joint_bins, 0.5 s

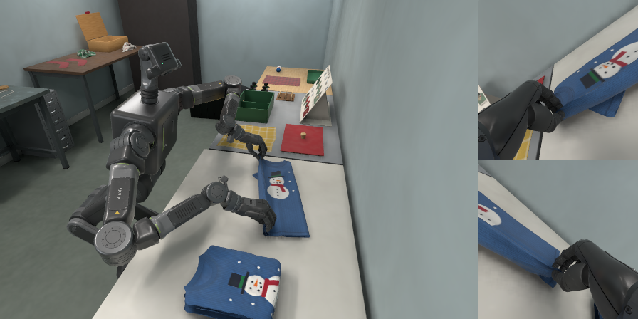R joints 35 67 -34 126 -154 53 -127, 525 -285 42, 38 4 -92, 92 9 39, 0, tips 16 45 122, 21 59 126, 4 57 125, -12 51 122, -27 52 109. L joints 103 42 -109 134 -152 88 -74, 479 137 48, 28 3 -96, -95 -10 -28, 0, tips 16 -45 122, 19 -59 125, 4 -57 125, -12 -53 122, -28 -54 109. Torso joints 181. Base. Camera 511 -1007 747, -9 84 -53, 99 11 1

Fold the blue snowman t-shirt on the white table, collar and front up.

113 135 130 135 115 122 140 0 128 128 128 128 128 128 128 128 128 128 128 128 128 128 128 120 126 121 133 112 136 137 0 128 128 128 128 128 128 128 128 128 128 128 128 128 128 128 128 128 128 128
